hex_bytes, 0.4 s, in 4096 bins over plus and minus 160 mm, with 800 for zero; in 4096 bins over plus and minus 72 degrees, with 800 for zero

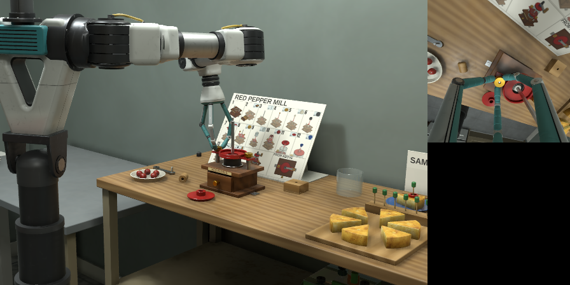R 17 431 1909, 11 99 -11, 74 -15 -66, 22, tips 0 -16 199, 17 8 199, -17 6 199. Base. Camera 566, 0 21 98, 100 -1 0

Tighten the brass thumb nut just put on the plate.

8058078017FA7FF631D508007C080986882280B7AB831812800800800
